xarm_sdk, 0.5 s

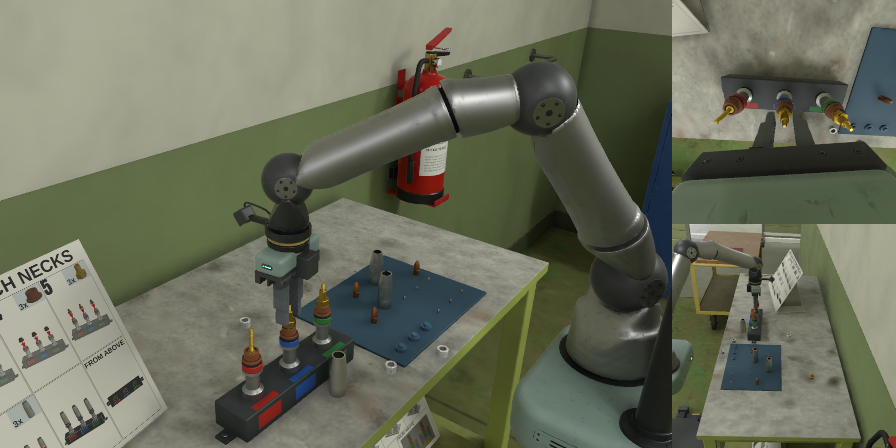R 440 394 973, 0 0 -100, 15 -99 0, 24. Base. Camera -137 1035 1525, 55 -72 -42, -79 -61 2
arm.set_servo_cartesian([439.5, 393.7, 972.9, -179.9, -0.2, 8.7])
arm.set_gripper_position(188)
base.move(0.0, 0.0, 0.0)

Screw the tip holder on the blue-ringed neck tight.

arm.set_servo_cartesian([439.7, 393.6, 972.9, -180.2, 0.0, 71.1])
base.move(0.0, -0.2, 0.0)
